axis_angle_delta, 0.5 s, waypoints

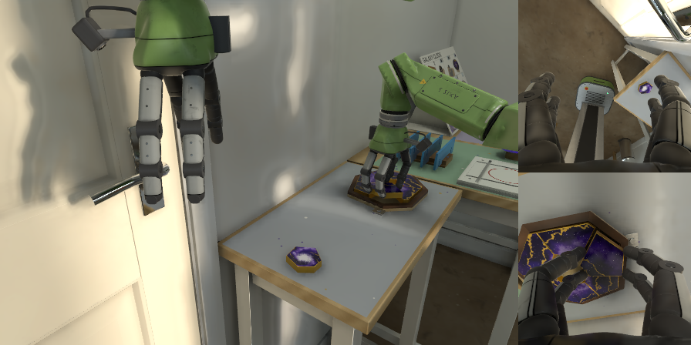R 404 -443 46, 1 0 -100, 59 81 1, 48, tips 19 -32 146, 18 32 146, -18 33 147, -18 -33 146. L 645 51 293, 0 0 -100, 24 -97 0, 126, tips 18 74 147, 18 -74 147, -18 -74 147, -18 74 147. Base. Camera 481 375 432, 24 -88 -41, -97 -26 -2

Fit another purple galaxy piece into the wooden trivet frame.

right position: -0.2 -0.1 -0.1; rotation: 0.06 0.74 -0.67 0.8; gripper: 3.3; thumb: 0.0 0.3 0.0; index: 0.0 -0.5 -0.1; middle: 0.0 -0.5 -0.1; ring: 0.0 0.5 -0.1
left position: 0.0 0.1 -0.1; rotation: 0.54 -0.32 -0.78 0.3
base: 0.1 0.0 0.0
